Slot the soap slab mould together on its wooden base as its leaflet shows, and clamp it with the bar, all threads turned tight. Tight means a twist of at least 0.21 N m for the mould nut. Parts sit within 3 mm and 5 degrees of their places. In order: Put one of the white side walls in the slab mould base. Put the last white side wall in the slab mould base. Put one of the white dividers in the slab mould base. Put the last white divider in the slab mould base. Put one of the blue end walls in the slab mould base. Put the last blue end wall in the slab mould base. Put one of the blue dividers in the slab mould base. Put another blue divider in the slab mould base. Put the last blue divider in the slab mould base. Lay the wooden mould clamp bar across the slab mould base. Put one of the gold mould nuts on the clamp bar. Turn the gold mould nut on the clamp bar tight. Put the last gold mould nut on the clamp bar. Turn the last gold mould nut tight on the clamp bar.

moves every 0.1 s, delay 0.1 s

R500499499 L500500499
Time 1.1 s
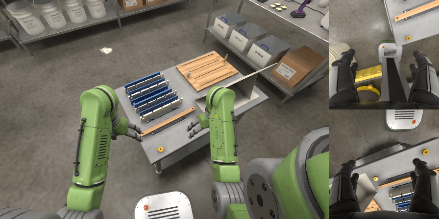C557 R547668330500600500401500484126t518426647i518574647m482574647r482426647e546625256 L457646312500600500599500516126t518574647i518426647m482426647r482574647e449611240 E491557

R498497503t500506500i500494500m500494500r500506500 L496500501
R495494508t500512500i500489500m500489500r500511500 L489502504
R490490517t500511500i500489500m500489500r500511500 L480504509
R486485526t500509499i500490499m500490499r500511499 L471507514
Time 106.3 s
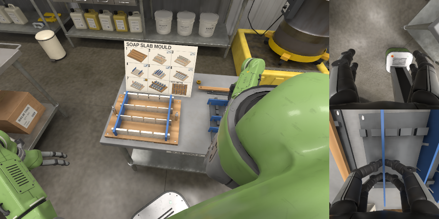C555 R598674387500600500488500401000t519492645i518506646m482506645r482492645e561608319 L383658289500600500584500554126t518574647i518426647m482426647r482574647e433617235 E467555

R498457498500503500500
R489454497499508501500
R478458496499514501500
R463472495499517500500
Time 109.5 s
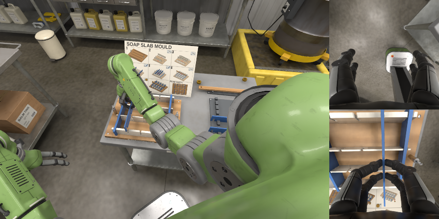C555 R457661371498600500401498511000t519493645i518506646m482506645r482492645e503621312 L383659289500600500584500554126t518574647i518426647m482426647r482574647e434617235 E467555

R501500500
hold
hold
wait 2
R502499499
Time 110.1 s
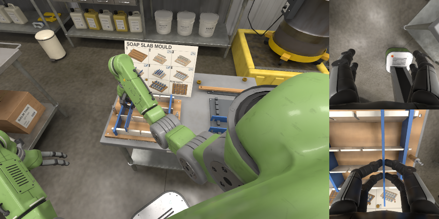C555 R457661371498600500401498511000t519493645i518506646m482506645r482492645e503621312 L383659289500600500584500554126t518574647i518426647m482426647r482574647e434617235 E467555

hold
hold
R501499499
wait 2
R500503499500501499500
R500506499499501498500
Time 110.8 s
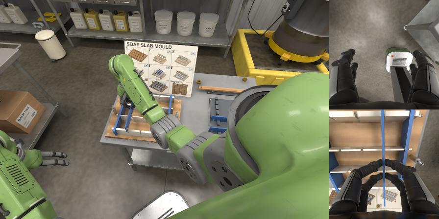C555 R458661371498600500401498511000t519493645i518506646m482506645r482492645e503621312 L383659289500600500584500554126t518574647i518426647m482426647r482574647e434617235 E467555

R500508499
R500508499
R501511499
R501513499
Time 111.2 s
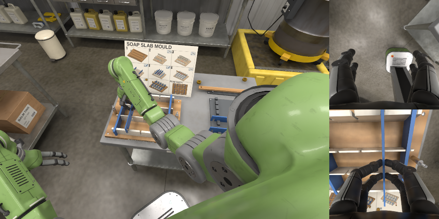C555 R457666371500600499401500511000t519493645i518506646m482506645r482492645e503623312 L383659289500600500584500554126t518574647i518426647m482426647r482574647e434617235 E467555

R501512499
R501510499
R501512499
R501514499
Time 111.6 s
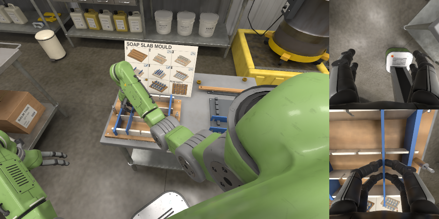C555 R457671371500600499401500511000t519493645i518506646m482506645r482492645e503624311 L383659289500600500584500554126t518574647i518426647m482426647r482574647e434617235 E467555

R501512499
R501507499
R501503499
hold
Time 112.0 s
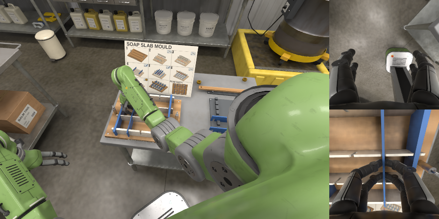C555 R457676371500600499401500512000t519493645i518506646m482506645r482492645e504625311 L383659289500600500584500554126t518574647i518426647m482426647r482574647e434617235 E467555

hold
hold
Rt500517491i500476486m500476487r500525486
Rt499500500i500499500m500499500r500501500
Rt500499500i500501500m500501500r500499500
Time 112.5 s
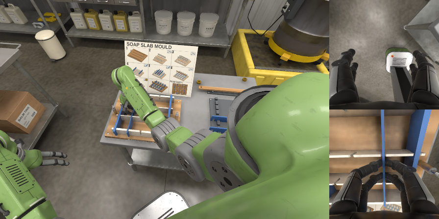C555 R457676371500600499401500512000t518492646i518507646m482507646r482492646e503625311 L383659289500600500584500554126t518574647i518426647m482426647r482574647e434617235 E467555

Rt500499500i500501500m500501500r500499500
Rt500499499i500501499m500501499r500499499
Rt500498500i500502500m500502500r500498500
Rt500496500i500503500m500503500r500497500
Ri500503500m500503500r500497500
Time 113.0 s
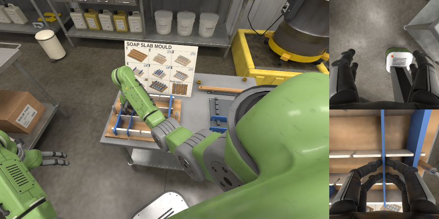C555 R457676371500600499401500512005t518489645i518510646m482510646r482489646e504625311 L383659289500600500584500554126t518574647i518426647m482426647r482574647e434617235 E467555

Rt500498500i500504500m500504500
Rm500504500r500498500
Rt500499501i500503501r500498501
hold
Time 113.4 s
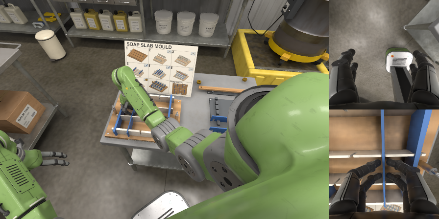C555 R457676371500600499401500512011t518486646i518514646m482514646r482486646e504625311 L383659289500600500584500554126t518574647i518426647m482426647r482574647e434617235 E467555

Rt500499501
Rt500499500
hold
R501495499
R501488499
R503477499500497500500
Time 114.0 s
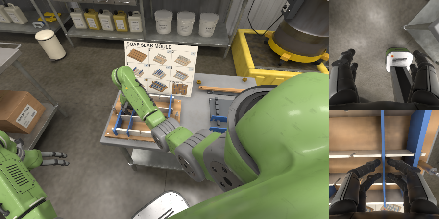C555 R457675371500600499401500512014t518485646i518515647m482515646r482485647e504625311 L383659289500600500584500554126t518574647i518426647m482426647r482574647e434617235 E467555

R506467499500492500500
R518468498500488500500
R536478497500485499500
R549489495499483499500
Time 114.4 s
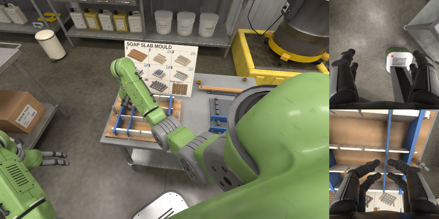C555 R461664371499600500400499501014t518484646i518515647m482515646r482485647e505623311 L383659289500600500584500554126t518574647i518426647m482426647r482574647e434617235 E467555

R554496495499483500500
R555499496500483499500
R555500496500482499500
R554500495499482499500
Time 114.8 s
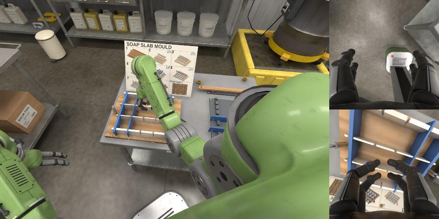C555 R483661369499600500403499476014t518484646i518515647m482515646r482485647e516624305 L383658289500600500584500554126t518574647i518426647m482426647r482574647e434617235 E467555

R553501494499483499500
R553501495499483499500
R554500495500483499500
R555500495500483499500
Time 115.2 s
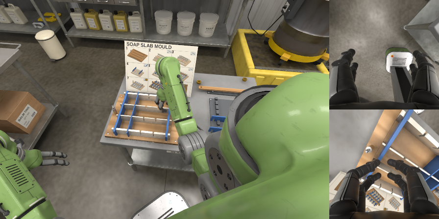C555 R505661367499600500413499451014t518484646i518515647m482515646r482485647e526624298 L383659289500600500584500554126t518574647i518426647m482426647r482574647e434617235 E467555

R554500495500483499500
R554501495500482499500
R554500495500482499500
R554500495500483499500
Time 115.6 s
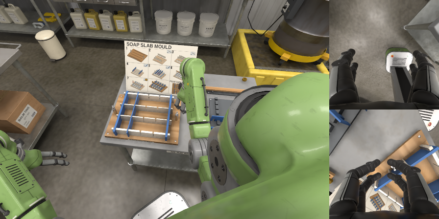C555 R529661366499600500428499430014t518484646i518515647m482515646r482485647e533622293 L383659289500600500584500554126t518574647i518426647m482426647r482574647e433617235 E467555

R554500495500483499500
R553500495500483499500
R553500494500483499500
R553500494500483499500
